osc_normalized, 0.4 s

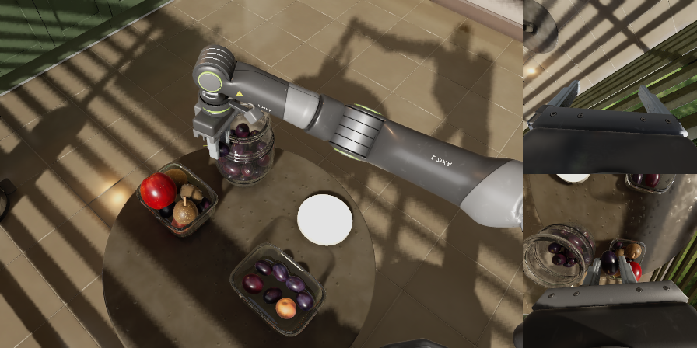R 549 -603 257, 3 6 -100, 59 80 7, 32. L 641 234 110, 0 0 -100, 0 100 0, 110. Camera 555 -64 950, -10 -55 -83, -99 16 2

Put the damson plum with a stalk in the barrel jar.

[-0.251, -0.430, 0.185, -0.044, 0.046, -0.424, 0.43, 0.000, 0.000, 0.000, 0.000, 0.000, 0.000, -1.00]
